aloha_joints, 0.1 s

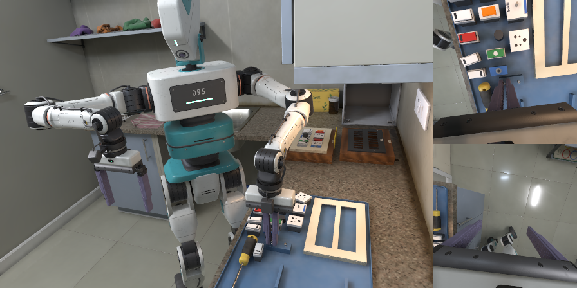R joints 107 63 -102 111 99 -90 -95, 420 -301 177, 0 0 -100, -61 -79 0, 128. L joints 85 12 -100 60 91 -77 11, 567 79 34, 1 0 -100, 61 79 0, 8. Torso joints 382. Base. Camera 1238 -209 666, -90 21 -39, 27 96 -11
[1.484, 0.210, -1.751, 1.051, 1.593, -1.349, 0.188, 0.06, 1.875, 1.102, -1.780, 1.941, 1.720, -1.576, -1.654, 1.00, 0.382, 0.000, 0.000, 0.000]

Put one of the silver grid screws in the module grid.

[1.508, 0.219, -1.737, 1.071, 1.600, -1.376, 0.196, 0.00, 1.875, 1.102, -1.780, 1.942, 1.720, -1.576, -1.654, 1.00, 0.382, 0.000, 0.000, 0.000]
